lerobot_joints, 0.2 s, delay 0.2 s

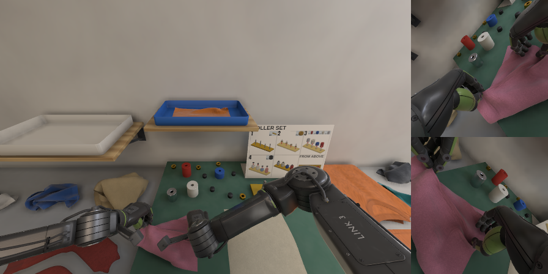R joints 80 10 -115 112 -149 77 -73, 386 46 14, 1 0 -100, 98 21 1, 23, tips 16 30 123, 21 70 125, 4 67 125, -12 64 122, -28 66 109. L joints 67 72 -95 132 31 -52 62, 389 224 56, 2 -1 -100, -95 30 -2, 0, tips 15 -53 119, 22 -59 126, 4 -56 125, -12 -50 122, -28 -52 109. Torso joints 470. Base. Head 0 32. Camera 111 1 613, 85 0 -52, 0 -100 0
{"right_j1.pos": 80.2, "right_j2.pos": 10.3, "right_j3.pos": -115.0, "right_j4.pos": 112.2, "right_j5.pos": -148.9, "right_j6.pos": 77.0, "right_j7.pos": -73.1, "right_grip.pos": 24, "right_thumb_x.pos": 15.7, "right_thumb_y.pos": 30.0, "right_thumb_z.pos": 123.0, "right_index_x.pos": 21.0, "right_index_y.pos": 69.5, "right_index_z.pos": 125.1, "right_middle_x.pos": 4.2, "right_middle_y.pos": 66.8, "right_middle_z.pos": 124.7, "right_ring_x.pos": -12.1, "right_ring_y.pos": 64.3, "right_ring_z.pos": 121.8, "right_little_x.pos": -27.8, "right_little_y.pos": 66.2, "right_little_z.pos": 109.3, "left_j1.pos": 66.6, "left_j2.pos": 71.7, "left_j3.pos": -94.7, "left_j4.pos": 132.1, "left_j5.pos": 31.2, "left_j6.pos": -52.4, "left_j7.pos": 62.4, "left_grip.pos": 0, "left_thumb_x.pos": 15.1, "left_thumb_y.pos": -53.1, "left_thumb_z.pos": 118.8, "left_index_x.pos": 22.2, "left_index_y.pos": -58.6, "left_index_z.pos": 126.1, "left_middle_x.pos": 4.3, "left_middle_y.pos": -56.1, "left_middle_z.pos": 125.4, "left_ring_x.pos": -12.3, "left_ring_y.pos": -49.8, "left_ring_z.pos": 121.7, "left_little_x.pos": -27.8, "left_little_y.pos": -51.8, "left_little_z.pos": 109.3, "t1.pos": 469.7, "forward.pos": 0.0, "left.pos": 0.0, "turn_left.pos": 0.0, "pan.pos": 0.1, "tilt.pos": 31.5}

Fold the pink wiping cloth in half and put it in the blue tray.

{"right_j1.pos": 80.0, "right_j2.pos": 10.3, "right_j3.pos": -115.2, "right_j4.pos": 112.0, "right_j5.pos": -148.7, "right_j6.pos": 76.9, "right_j7.pos": -73.2, "right_grip.pos": 27, "right_thumb_x.pos": 15.2, "right_thumb_y.pos": 27.4, "right_thumb_z.pos": 123.8, "right_index_x.pos": 20.9, "right_index_y.pos": 69.8, "right_index_z.pos": 125.0, "right_middle_x.pos": 4.2, "right_middle_y.pos": 66.2, "right_middle_z.pos": 124.7, "right_ring_x.pos": -12.2, "right_ring_y.pos": 64.6, "right_ring_z.pos": 121.8, "right_little_x.pos": -27.8, "right_little_y.pos": 65.9, "right_little_z.pos": 109.3, "left_j1.pos": 66.1, "left_j2.pos": 71.5, "left_j3.pos": -95.3, "left_j4.pos": 131.5, "left_j5.pos": 29.5, "left_j6.pos": -52.4, "left_j7.pos": 64.4, "left_grip.pos": 0, "left_thumb_x.pos": 21.0, "left_thumb_y.pos": -79.0, "left_thumb_z.pos": 100.7, "left_index_x.pos": 19.4, "left_index_y.pos": -33.1, "left_index_z.pos": 114.1, "left_middle_x.pos": 5.1, "left_middle_y.pos": -42.7, "left_middle_z.pos": 118.7, "left_ring_x.pos": -12.3, "left_ring_y.pos": -50.4, "left_ring_z.pos": 121.7, "left_little_x.pos": -27.7, "left_little_y.pos": -52.5, "left_little_z.pos": 109.3, "t1.pos": 469.1, "forward.pos": 0.0, "left.pos": 0.0, "turn_left.pos": 0.0, "pan.pos": 0.3, "tilt.pos": 31.6}
